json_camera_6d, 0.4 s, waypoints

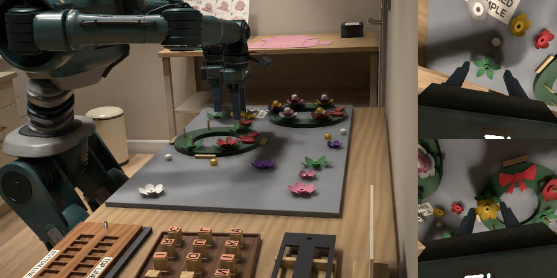R 81 -72 1509, 7 95 30, -26 30 -92, 54. L 28 -104 1699, 7 95 29, -7 29 -95, 76. Base. Camera 453, -7 -95 -29
{"right": {"position": [0.081, -0.072, 1.509], "rotation": [0.962, 0.016, -0.272, -0.264, 0.304, -0.915], "gripper": 0.054}, "left": {"position": [0.028, -0.104, 1.699], "rotation": [0.995, -0.044, -0.086, -0.070, 0.295, -0.953], "gripper": 0.076}, "base": [0.000, 0.000, 0.000]}

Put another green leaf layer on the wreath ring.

{"right": {"position": [0.082, -0.069, 1.509], "rotation": [0.962, 0.014, -0.274, -0.265, 0.305, -0.915], "gripper": 0.053}, "left": {"position": [0.030, -0.090, 1.702], "rotation": [0.995, -0.044, -0.086, -0.070, 0.295, -0.953], "gripper": 0.076}, "base": [0.000, 0.000, 0.000]}
